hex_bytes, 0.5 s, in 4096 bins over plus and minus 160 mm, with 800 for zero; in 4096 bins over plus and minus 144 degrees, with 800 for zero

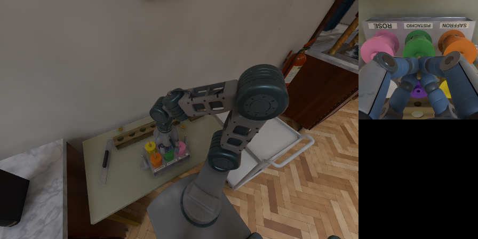R -57 596 338, 0 100 2, -96 0 29, 0, tips 0 -8 157, 10 0 157, 0 10 157, -8 0 157. Base. Camera 752, 0 76 65, 100 0 0

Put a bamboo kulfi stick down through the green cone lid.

7FE800812800800800EB880069789F9F08009167FA9EF9135FE800919800800800
